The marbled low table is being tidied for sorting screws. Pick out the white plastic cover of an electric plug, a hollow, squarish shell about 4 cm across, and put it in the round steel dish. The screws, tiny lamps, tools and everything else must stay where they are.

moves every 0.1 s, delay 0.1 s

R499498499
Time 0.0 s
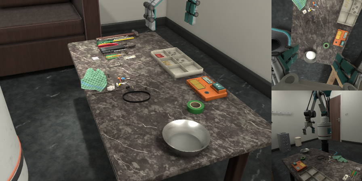C533 R526566442500600500594500534120e466423389

R496501501500502500500
R490505505500504500487
R483511510500507500500
R476515514500510500483
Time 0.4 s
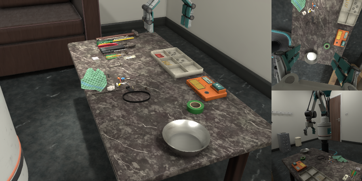C533 R522569444500600500596500528107e465425392

R470519518500512500500
R465523522501512500485
R462524523501511500500
R462524523500511500485
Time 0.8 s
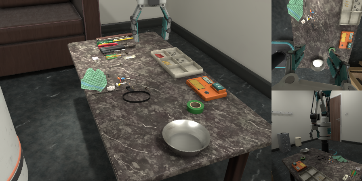C533 R507580454500600500599500510083e461431401

R462524523500512501500
R462525523500512501485
R462525523500511501500
R463525523501511500486
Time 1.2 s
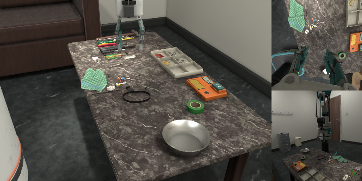C533 R491592465500600500600500492058e455439413

R464527522501512500500
R467531520500512501492
R473533516500511501500
R481533511500511500500
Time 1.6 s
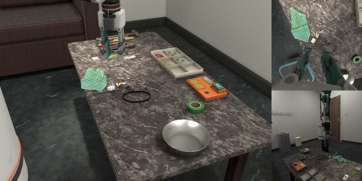C533 R476606474500600500597500474040e449452423

R489529506501511500500
R495523502501512501500
R498516500500510501500
R499509500500508500500
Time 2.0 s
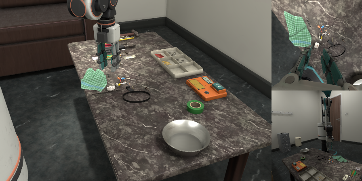C533 R473617476500600500591500458040e449462426

R500504500500505500500
R500500499
hold
hold
hold
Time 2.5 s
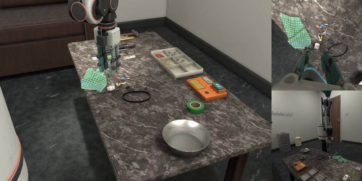C533 R473619476500600500589500454040e449463427

hold
hold
R500497499
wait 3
R499501499
R499508499e500511501
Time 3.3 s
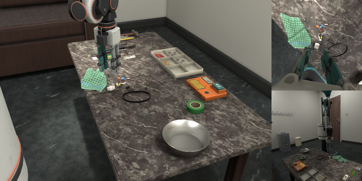C533 R473619476500600500589500454040e449463427

R500516499e500519501
R500519500e500522500
R500516500e499519501
R499509499e499513500
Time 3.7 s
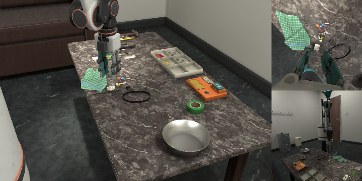C533 R473627476500600500589500454040e449472427

hold
hold
hold
hold
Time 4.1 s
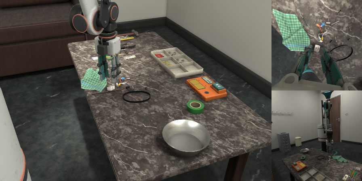C533 R473628476500600500589500454040e449472427

hold
R500505500500501500495
R501511500
R501515500501501500500
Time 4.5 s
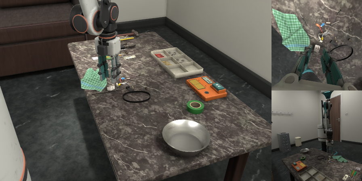C533 R473630476500600500589500453040e449475427

R500516500501502500500
R500515500
R500511500500501499500
R500506499
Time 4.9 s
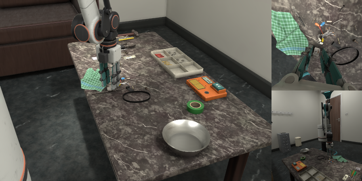C533 R474637476500600500588500452035e450482428

R499503499
hold
R500499500
R500498500500500500483
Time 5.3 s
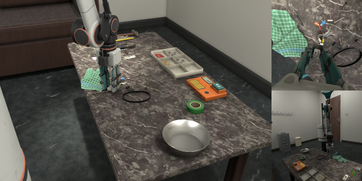C533 R474639476500600500587500451035e450483428

hold
hold
hold
hold
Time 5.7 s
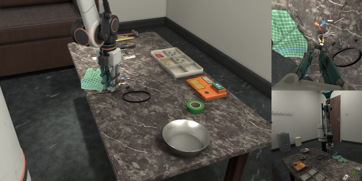C533 R474639476500600500587500451023e450483429

hold
R500498499500500500494
R500494499
R500489499
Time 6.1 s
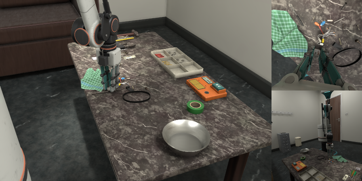C533 R474637476500600500587500451022e450482428

R499482499
R499475500
R500472500
R500472499
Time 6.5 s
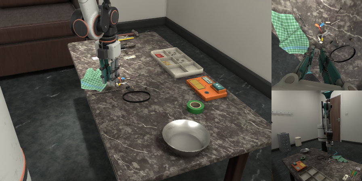C533 R474629476500600500587500451022e449473427

R500476499
R500482499
R500491499
hold
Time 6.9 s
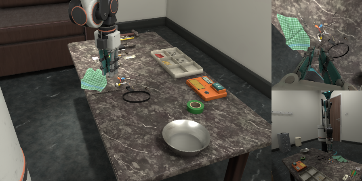C533 R474621476500600500587500451022e448467425

hold
R499498500
hold
R499498500
hold
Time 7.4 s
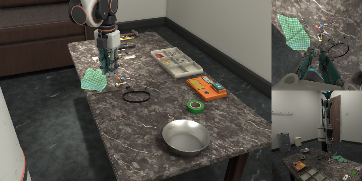C533 R474621476500600500587500451022e448467425

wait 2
R505498494
R511498487500500501500
R518498480
R524498474500500501500
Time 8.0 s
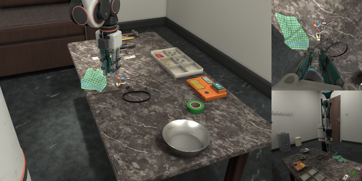C533 R478621471499600500587501451022e452466423

R529498468
R532499464
R533499463499500500500
R534498462499500501500
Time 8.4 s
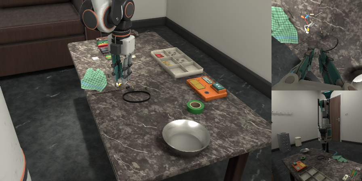C533 R492621456498600500587502451022e463465415

R533498462499500501500
R533499461
R532499461499500500500
R531498461
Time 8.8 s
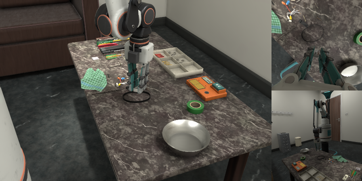C533 R505621441497600500587503452022e474464405

R530498461499500501500
R530499460
R530499459
R529499458499500500500
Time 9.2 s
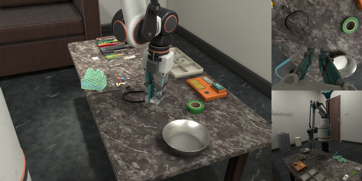C533 R520621421495600499587504451022e484464394

R528499458
R527500459499500501500
R524501463
R521503468
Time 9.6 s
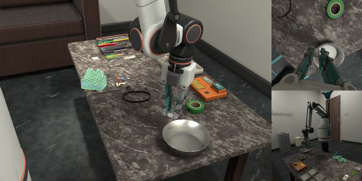C533 R531622405494600498587505451022e492466382

R516505475499500500500
R511506482
R506506491
R502504497
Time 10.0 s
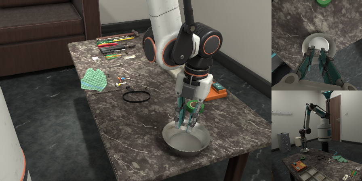C533 R537625396493600497587505451022e495469377

hold
R499500500
hold
hold
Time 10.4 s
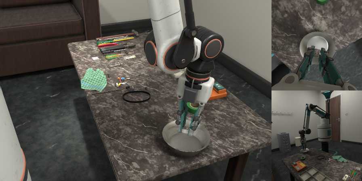C533 R537626395493600497587504451022e495470377

hold
hold
hold
R500499499
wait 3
R500504500
R499511501
R499516501
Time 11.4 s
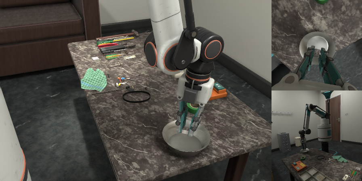C533 R537628395493600497587504451022e496472377

R499518501
R500516500
R500513500
R499508499
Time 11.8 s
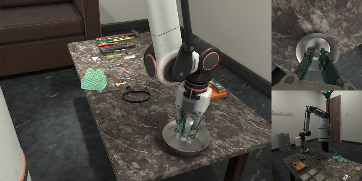C533 R537636396493600497587505452022e497479378

R499504499
hold
R500499500
hold
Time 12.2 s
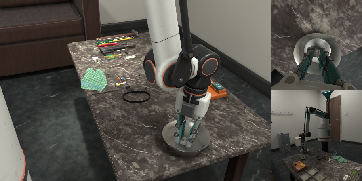C533 R537638396493600497587505451022e497481378

hold
R500498500500501500510
hold
hold
R499499499
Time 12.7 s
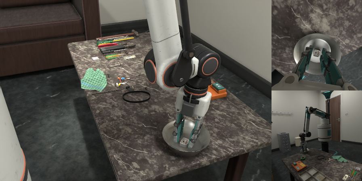C533 R537638396493600497587505451033e497481378

R499498499
R500490499
R501481500
R501471500
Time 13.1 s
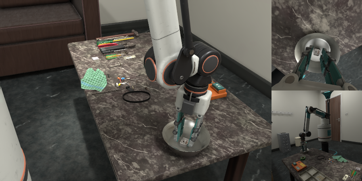C533 R538632396493600497587505451032e497477378

R500464500500500500516
R500461500
R501463500500500500532
R501471500
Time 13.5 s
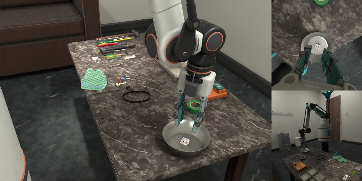C533 R538618396493600497587505451064e493462376

R501480500
R500489500
hold
hold
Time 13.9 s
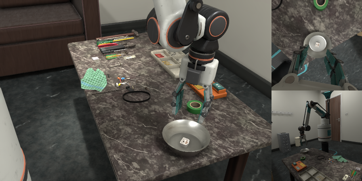C533 R538612396493600497587505451064e492458375

hold
hold
hold
hold
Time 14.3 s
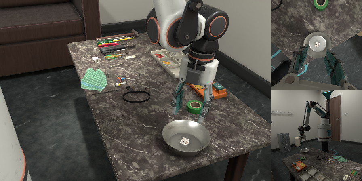C533 R538613396493600497587505451064e492458375

hold
hold
hold
hold
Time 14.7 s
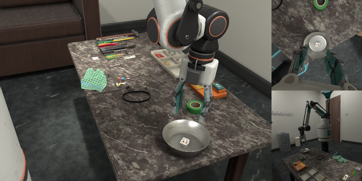C533 R538613396493600497587505451064e492458375

done
